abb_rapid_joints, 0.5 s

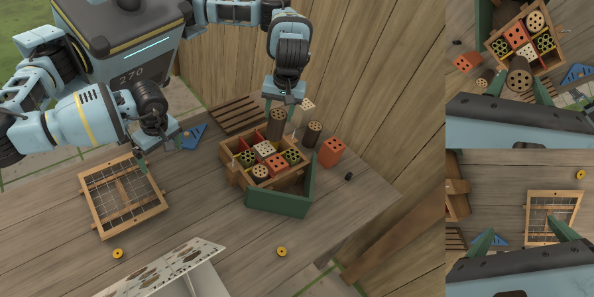R joints 130 45 -95 117 101 -90 72, 437 -183 1000, 0 0 -100, 0 -100 0, 110. L joints 126 24 -87 75 96 -99 -9, 585 144 1044, 1 1 -100, -87 -48 -2, 53. Torso joints 412. Base. Camera 896 -431 1651, -43 47 -77, 71 70 2
T_ROB_R: MoveAbsJ [129.9,44.6,-95.0,116.7,101.1,-90.0,71.6], vmax, fine, tool0;
T_ROB_R: g_MoveTo 110.0;
T_ROB_L: MoveAbsJ [125.8,24.4,-86.8,75.4,95.9,-99.3,-9.4], vmax, fine, tool0;
T_ROB_L: g_MoveTo 53.2;
Set_torso [411.9];
Set_base [0.0,0.0,0.0];

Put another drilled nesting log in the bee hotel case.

T_ROB_R: MoveAbsJ [130.0,44.8,-95.0,116.9,101.1,-89.9,71.7], vmax, fine, tool0;
T_ROB_L: MoveAbsJ [125.9,24.3,-86.8,75.5,95.9,-99.4,-9.2], vmax, fine, tool0;
T_ROB_L: g_MoveTo 45.1;
Set_base [-4.1,-3.3,1.2];
